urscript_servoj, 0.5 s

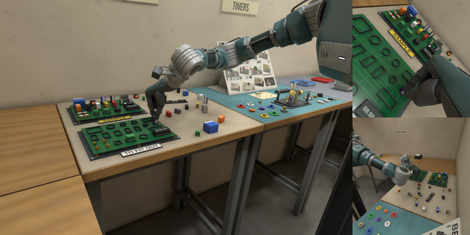R joints 56 37 -73 109 26 -98 96, 540 -115 896, 1 0 -100, 84 -55 1, 0, tips 15 40 124, 17 51 125, 7 44 73, -10 40 65, -21 39 58. Torso joints 731. Base. Camera 398 572 1178, 9 -92 -38, -99 -12 5
servoj([0.9766, 0.6518, -1.2769, 1.8988, 0.4484, -1.7167, 1.6736])
rq_move(255)
set_thumb([0.015, 0.040, 0.124])
set_index([0.017, 0.051, 0.125])
set_middle([0.007, 0.044, 0.073])
set_ring([-0.010, 0.040, 0.065])
set_little([-0.021, 0.039, 0.058])
set_torso([0.731])
set_base([0.000, 0.000, 0.0000])

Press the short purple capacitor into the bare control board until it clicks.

servoj([0.9702, 0.6542, -1.3103, 1.8842, 0.4418, -1.6921, 1.6916])
rq_move(254)
set_thumb([0.017, 0.061, 0.115])
set_index([0.021, 0.029, 0.116])
set_middle([0.007, 0.044, 0.067])
set_ring([-0.010, 0.040, 0.059])
set_little([-0.020, 0.040, 0.054])
